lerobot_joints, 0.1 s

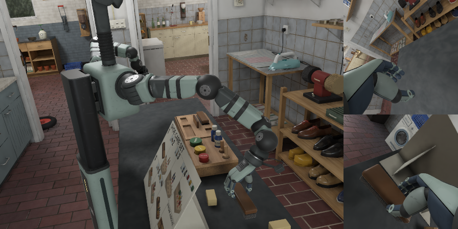R joints 109 55 -17 53 61 -68 89, 200 -651 101, 0 1 -100, -94 33 0, 37, tips 13 12 105, 18 61 105, 3 61 105, -10 60 102. L joints 148 66 33 136 65 23 -15, 423 320 204, 0 0 -100, -97 -26 0, 41, tips 13 -13 105, 17 -66 105, 3 -66 106, -10 -66 102. Torso joints 769. Base. Camera -366 -1191 728, 48 79 -39, 84 -54 -8
{"right_j1.pos": 108.5, "right_j2.pos": 54.7, "right_j3.pos": -17.4, "right_j4.pos": 52.8, "right_j5.pos": 60.6, "right_j6.pos": -67.7, "right_j7.pos": 89.0, "right_grip.pos": 45, "right_thumb_x.pos": 13.5, "right_thumb_y.pos": 11.9, "right_thumb_z.pos": 104.6, "right_index_x.pos": 17.6, "right_index_y.pos": 61.3, "right_index_z.pos": 105.2, "right_middle_x.pos": 3.3, "right_middle_y.pos": 60.9, "right_middle_z.pos": 105.0, "right_ring_x.pos": -10.4, "right_ring_y.pos": 60.2, "right_ring_z.pos": 102.5, "left_j1.pos": 147.5, "left_j2.pos": 65.7, "left_j3.pos": 33.0, "left_j4.pos": 135.7, "left_j5.pos": 64.6, "left_j6.pos": 23.5, "left_j7.pos": -15.1, "left_grip.pos": 50, "left_thumb_x.pos": 12.7, "left_thumb_y.pos": -12.6, "left_thumb_z.pos": 104.6, "left_index_x.pos": 17.5, "left_index_y.pos": -65.6, "left_index_z.pos": 105.2, "left_middle_x.pos": 3.3, "left_middle_y.pos": -65.9, "left_middle_z.pos": 105.6, "left_ring_x.pos": -10.3, "left_ring_y.pos": -65.7, "left_ring_z.pos": 102.3, "t1.pos": 769.5, "forward.pos": 0.0, "left.pos": 0.0, "turn_left.pos": 0.0}

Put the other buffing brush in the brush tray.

{"right_j1.pos": 115.6, "right_j2.pos": 52.2, "right_j3.pos": -21.3, "right_j4.pos": 56.9, "right_j5.pos": 64.3, "right_j6.pos": -66.1, "right_j7.pos": 84.9, "right_grip.pos": 27, "right_thumb_x.pos": 12.7, "right_thumb_y.pos": 34.9, "right_thumb_z.pos": 99.6, "right_index_x.pos": 17.4, "right_index_y.pos": 48.7, "right_index_z.pos": 102.3, "right_middle_x.pos": 3.5, "right_middle_y.pos": 54.3, "right_middle_z.pos": 103.9, "right_ring_x.pos": -10.8, "right_ring_y.pos": 56.7, "right_ring_z.pos": 101.7, "left_j1.pos": 147.5, "left_j2.pos": 65.8, "left_j3.pos": 33.0, "left_j4.pos": 135.7, "left_j5.pos": 64.6, "left_j6.pos": 23.5, "left_j7.pos": -15.2, "left_grip.pos": 51, "left_thumb_x.pos": 12.9, "left_thumb_y.pos": -12.0, "left_thumb_z.pos": 104.6, "left_index_x.pos": 17.3, "left_index_y.pos": -65.5, "left_index_z.pos": 105.0, "left_middle_x.pos": 3.3, "left_middle_y.pos": -66.3, "left_middle_z.pos": 105.5, "left_ring_x.pos": -10.2, "left_ring_y.pos": -65.2, "left_ring_z.pos": 102.2, "t1.pos": 769.5, "forward.pos": 0.0, "left.pos": -0.1, "turn_left.pos": 0.0}
